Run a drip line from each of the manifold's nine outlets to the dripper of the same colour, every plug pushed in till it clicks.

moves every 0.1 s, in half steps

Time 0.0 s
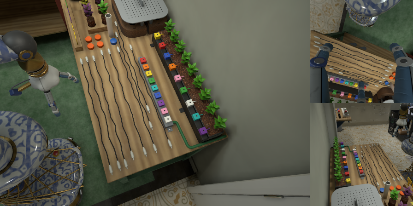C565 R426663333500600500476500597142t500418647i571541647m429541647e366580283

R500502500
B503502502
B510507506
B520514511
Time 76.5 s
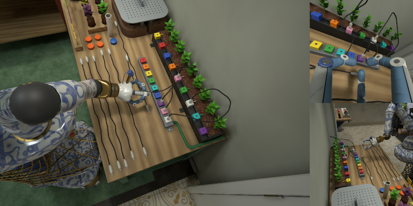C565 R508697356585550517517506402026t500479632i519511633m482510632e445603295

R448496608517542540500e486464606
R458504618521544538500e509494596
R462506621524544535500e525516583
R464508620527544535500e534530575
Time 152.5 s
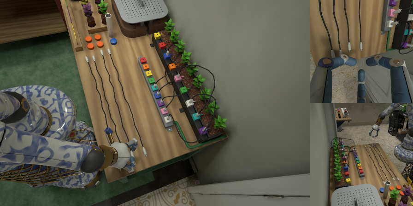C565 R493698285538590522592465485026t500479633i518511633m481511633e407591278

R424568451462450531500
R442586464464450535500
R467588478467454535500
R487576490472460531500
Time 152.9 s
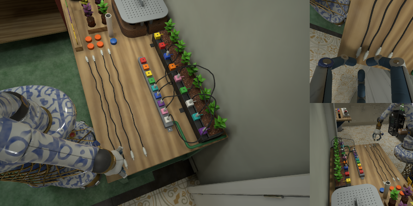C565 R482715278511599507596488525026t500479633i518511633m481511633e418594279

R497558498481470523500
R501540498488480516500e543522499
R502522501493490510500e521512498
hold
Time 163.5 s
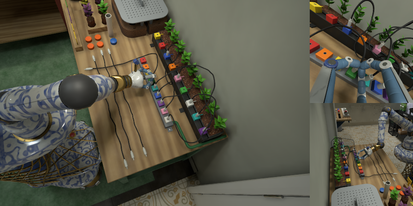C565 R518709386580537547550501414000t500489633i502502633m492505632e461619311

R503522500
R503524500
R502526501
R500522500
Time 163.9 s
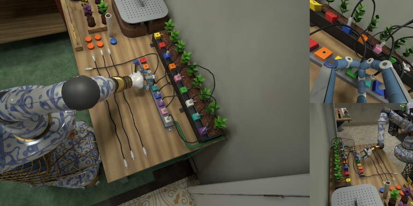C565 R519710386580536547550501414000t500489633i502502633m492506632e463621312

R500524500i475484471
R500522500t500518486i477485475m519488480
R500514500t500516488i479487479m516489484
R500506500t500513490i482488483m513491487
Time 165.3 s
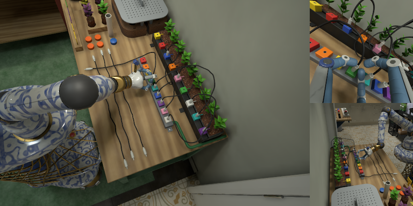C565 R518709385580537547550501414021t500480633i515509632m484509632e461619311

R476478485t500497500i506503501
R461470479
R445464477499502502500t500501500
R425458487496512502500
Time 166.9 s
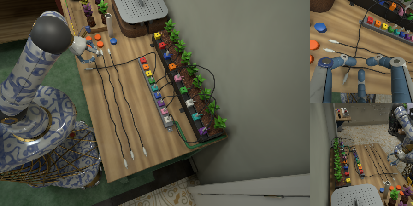C565 R444702405559580510514502401026t500479632i518510632m482511632e442604344

R431574509488494573500e566554474
R462580507486492572500e582576466
R489574504488492566500e583590462
R502558501491494553500
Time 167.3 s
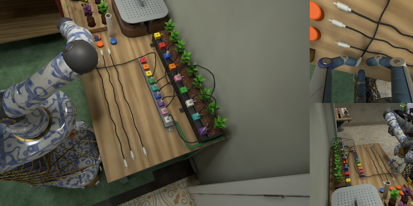C565 R435718406513599502519500402026t500479632i518510632m482511632e458619340

R504540501494496538500
R502522501497496520500
R501510498
hold
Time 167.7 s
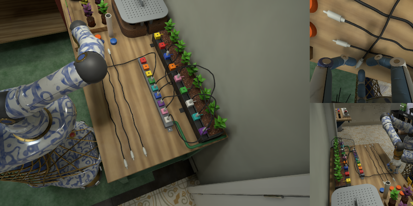C565 R435722406500600500521500402026t500479632i518510632m482511632e464628337

hold
R498518493500502500500
R492534487500504500500
R494536488
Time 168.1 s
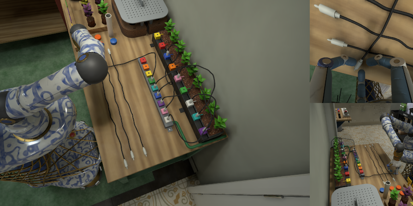C565 R434725405500600500520500402026t500479632i518510632m482511632e464629337

R498530493
R501524496
R501518496
R503510482
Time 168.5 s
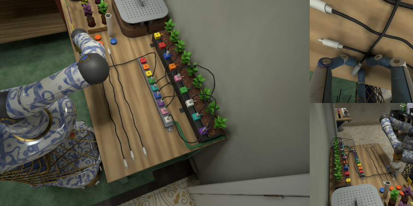C565 R434731403500600500519500402026t500479632i518510632m482511632e465631338

R506506472
R509504482
R510506500
R508508506e503506500
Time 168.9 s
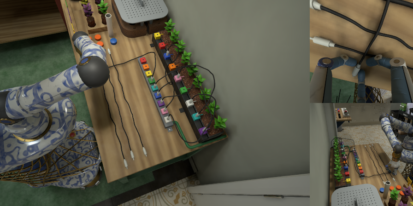C565 R436731400500600500519500402025t500479632i518510632m482511632e465630335

Ri500500501m500500501e503506500
Rt500499501
R502506501
Rt500501501i499499501m501499501
Rt500504501i497498501m504498501
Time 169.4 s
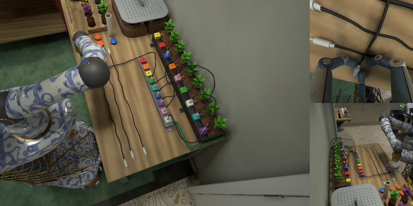C565 R436731401500600500519500402024t500480632i517510632m482510632e466631335

hold
Rt500504500i496497500m504498500
Rt500504500i496497500m504497500
Rt500498500
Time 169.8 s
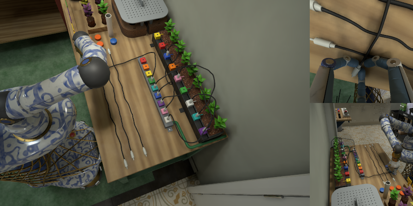C565 R436731401500600500519500402015t500484632i513507632m487509632e466631335

Ri496498501m504497501
Ri496498501
Rm504497501
Ri496498500m504497500
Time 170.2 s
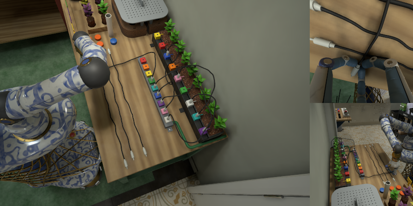C565 R436731400500600500519500402011t500481632i509505632m490506632e466631335

Ri496498500m504497500
Ri496498500m504497500
Ri497498501
Rm504497500
Rt500501500i499500500m502498500
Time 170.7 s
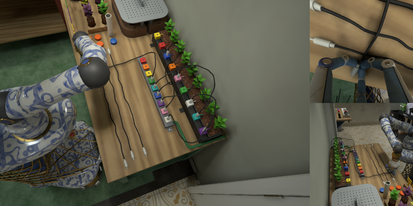C565 R436731400500600500519500402007t500481632i505503633m492505633e466631335

Rt500509496i490495492m510494492
Rt500517490i482490481m519489482
Rt500522485i476487472m525485473
R502504501t500520486i476487474
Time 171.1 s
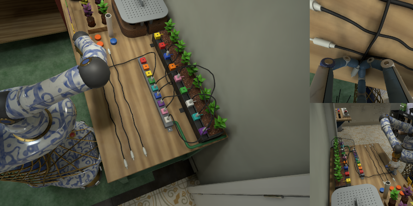C565 R436731401500600500519500402003t500484631i504501631m494505631e466631335

R500496500m523485475
R500484500
R500466500t500516489i479489479m521487479
R500448500500502497500t500514491i482490483m518488483
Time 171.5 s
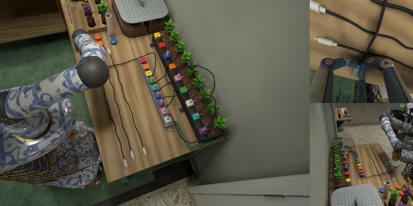C565 R436728401500600500519500402002t500485631i504501631m494505632e465629333

R500428500498502489500
R499412502500500480500t500515490i481490481m520487481e462432491
R499394502500500473500t500517488i479488478m522486478e450422490
R502382501498502469500t500519486i477487475m523485475e439418492
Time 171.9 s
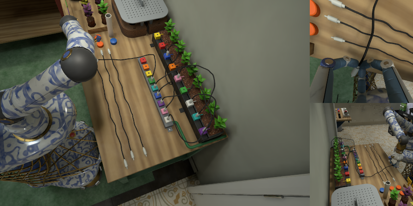C565 R437707401514599500518498402002t500485632i504501632m494505632e457615331

R516382509495502469500t500520485i476487473m524484473
R537388517497500470500
R564404528497500473500
R585422536497500473500e479482512
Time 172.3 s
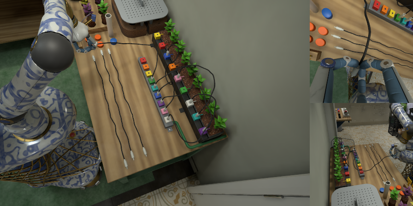C565 R445683404535594499517493402002t500485631i504501632m494505632e446602330

R599440544496498475500e492498521
R607448544496498475500e495504526
R608452542498498476500e500508527
R609452544499498477500e503512530
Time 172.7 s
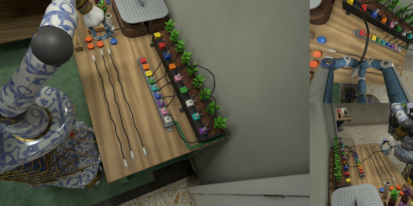C565 R464671412548588497516488402002t500485631i504501632m494505632e445603335

R611454545498496479500e505516534
R611454545500496480500e505520536
R611452545501496481500e509524539
R612454540500494483500
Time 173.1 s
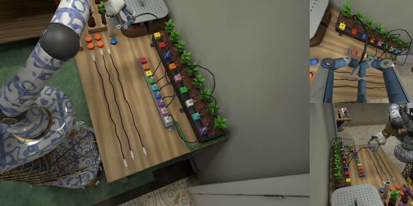C565 R491658423561580498516485402002t500485631i504501632m494505632e447608343

R616458528499494484500
R617466510502494484500
R613480472502492484500
R606494437502492487500
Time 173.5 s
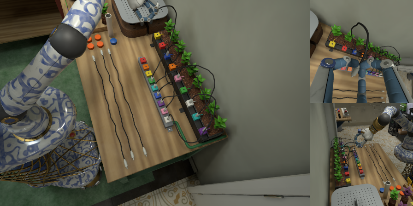C565 R515650425568573501519483403002t500485631i504501632m494505632e450613346

R596506414504492488500
R584516403504492488500t500518487i477488476m523485476e521488401
R579518397504490488500t500515491i481490482m519487482e516492397
R576518397504490491500t500514491m518488483e509496400
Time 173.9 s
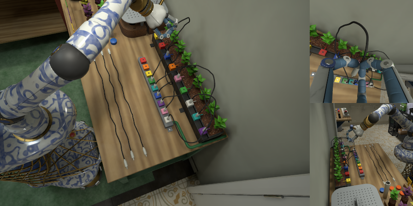C565 R535652405574567507524484404002t500485632i504502632m494505632e455611326

R576518397506490492500i481490482m519487482
R576518397508488493500
R575526399509486492500
R573538405510486490500
